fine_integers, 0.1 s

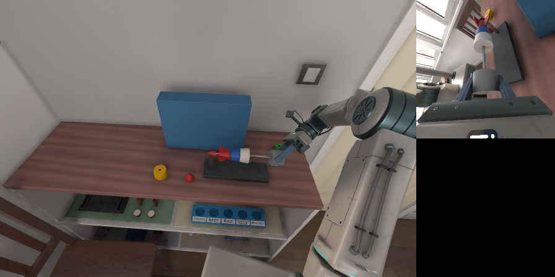R 486 68 946, -65 58 -48, 67 15 -73, 53. Base. Head 17 46. Camera 1 174 1493, 67 21 -72, 30 -96 0
48608,6792,94638,-15665,-13642,1547,5263,0,0,0,3003,7993

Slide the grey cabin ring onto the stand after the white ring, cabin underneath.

48528,7083,94578,-15667,-13650,1561,5151,-4,0,0,3007,7993
